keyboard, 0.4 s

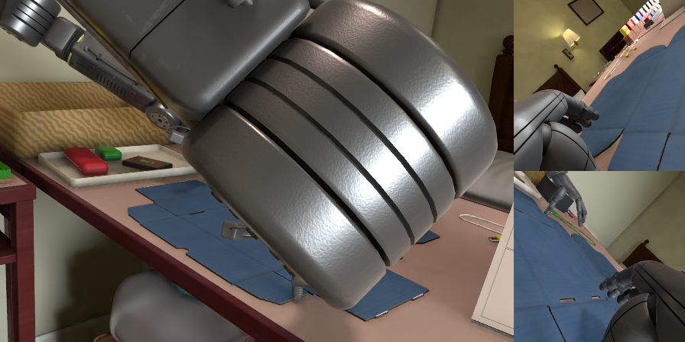R 90 291 637, 10 91 41, 21 -42 88, 81, tips 13 -10 103, 18 89 104, 3 90 105, -11 90 102, -24 88 86. L 15 293 991, 42 91 0, -91 42 0, 81, tips 13 12 103, 18 -89 104, 3 -90 105, -11 -90 102, -24 -88 86. Base. Camera 1124, 3 27 96, 100 -10 0

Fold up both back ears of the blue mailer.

R> a2 f1 s2 L> d1 f1 w1 thumb 0 -1 0
